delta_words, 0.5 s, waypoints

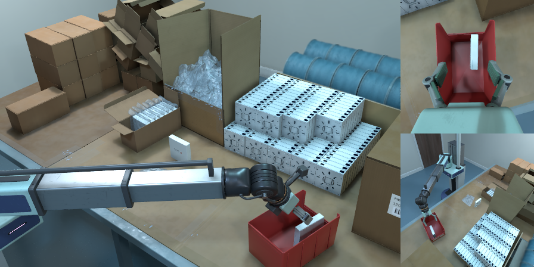R 233 914 939, 48 81 34, 58 0 -81, 85. Camera 1071, -3 56 83, 100 5 0

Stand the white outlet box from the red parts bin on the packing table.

R right 35 down 21 away 5 cw 2 tipright 1 close 36
